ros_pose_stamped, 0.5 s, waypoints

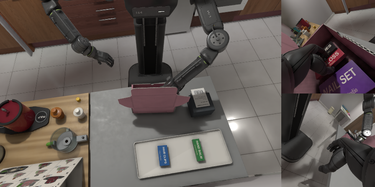R 260 -282 117, 0 0 -100, 0 100 0, 58, tips 13 4 104, 17 74 105, 3 74 105, -11 75 102, -23 77 91. L 472 -2 24, -1 1 -100, 5 100 1, 24, tips 13 -21 104, 18 -57 105, 4 -57 105, -11 -56 102, -24 -53 92. Base. Camera 936 -32 982, -47 -4 -88, 1 100 -5
right_pose: {position: {x: 0.2596, y: -0.2820, z: 0.1173}, orientation: {x: -0.002, y: -1.000, z: -0.001, w: 0.000}}
right_gripper: {position: 0.0575}
right_thumb: {thumb_x: 0.0127, thumb_y: 0.0041, thumb_z: 0.1042}
right_index: {index_x: 0.0171, index_y: 0.0743, index_z: 0.1053}
right_middle: {middle_x: 0.0034, middle_y: 0.0742, middle_z: 0.1050}
right_ring: {ring_x: -0.0108, ring_y: 0.0748, ring_z: 0.1018}
right_little: {little_x: -0.0229, little_y: 0.0767, little_z: 0.0911}
left_pose: {position: {x: 0.4719, y: -0.0020, z: 0.0244}, orientation: {x: -0.024, y: -1.000, z: -0.005, w: 0.004}}
left_gripper: {position: 0.0235}
left_thumb: {thumb_x: 0.0128, thumb_y: -0.0208, thumb_z: 0.1044}
left_index: {index_x: 0.0179, index_y: -0.0572, index_z: 0.1052}
left_middle: {middle_x: 0.0039, middle_y: -0.0566, middle_z: 0.1054}
left_ring: {ring_x: -0.0108, ring_y: -0.0559, ring_z: 0.1024}
left_little: {little_x: -0.0239, little_y: -0.0535, little_z: 0.0920}
base: {forward: 0.0000, left: 0.0000, turn_left: 0.000}

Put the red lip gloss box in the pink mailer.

right_pose: {position: {x: 0.2590, y: -0.2813, z: 0.1174}, orientation: {x: 0.002, y: -1.000, z: -0.001, w: 0.002}}
right_gripper: {position: 0.0584}
right_thumb: {thumb_x: 0.0127, thumb_y: 0.0039, thumb_z: 0.1042}
right_index: {index_x: 0.0171, index_y: 0.0744, index_z: 0.1053}
right_middle: {middle_x: 0.0034, middle_y: 0.0744, middle_z: 0.1051}
right_ring: {ring_x: -0.0108, ring_y: 0.0750, ring_z: 0.1018}
right_little: {little_x: -0.0229, little_y: 0.0770, little_z: 0.0910}
left_pose: {position: {x: 0.4721, y: -0.0022, z: 0.0167}, orientation: {x: -0.024, y: -1.000, z: -0.005, w: 0.003}}
left_gripper: {position: 0.0085}
left_thumb: {thumb_x: 0.0118, thumb_y: -0.0298, thumb_z: 0.1024}
left_index: {index_x: 0.0169, index_y: -0.0522, index_z: 0.1042}
left_middle: {middle_x: 0.0032, middle_y: -0.0528, middle_z: 0.1041}
left_ring: {ring_x: -0.0106, ring_y: -0.0544, ring_z: 0.1020}
left_little: {little_x: -0.0229, little_y: -0.0525, little_z: 0.0920}
base: {forward: 0.0002, left: 0.0001, turn_left: 0.000}
